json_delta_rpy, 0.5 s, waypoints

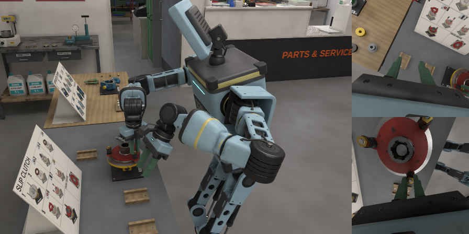R 423 61 141, 0 -1 -100, -90 -44 0, 16. L 427 360 254, 51 11 -86, 20 -98 0, 45. Base. Camera 536 1187 855, -23 -87 -44, -97 24 2

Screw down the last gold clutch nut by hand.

{"right": {"position": {"x": 0.2, "y": 0.2, "z": 0.2}, "grip": 0.26}, "left": {"position": {"x": 0.2, "y": -0.4, "z": -0.5}}, "base": {"forward": 0.7, "left": -0.3, "turn_left": 0.0}}
